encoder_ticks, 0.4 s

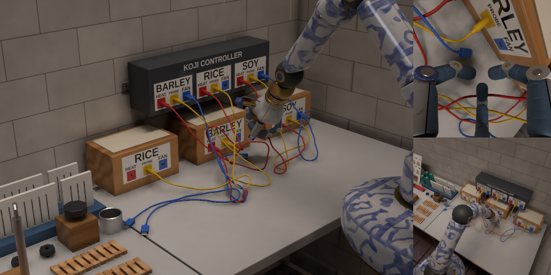R joints 7 39 2 105 -5 4 64, 652 -55 881, 53 -4 -85, 36 -89 27, 20, tips 0 -18 133, 16 9 133, -16 9 132. Torso joints 534. Base. Camera -500 1107 1548, 70 -60 -38, -65 -76 -1
2126,2492,2066,3240,1986,2094,2772,20,0,-18,133,16,9,133,-16,9,132,534,0,0,2048

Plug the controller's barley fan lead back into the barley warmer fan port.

2114,2567,2058,3177,1994,2080,2774,21,0,-18,133,16,9,133,-16,10,132,534,0,0,2048
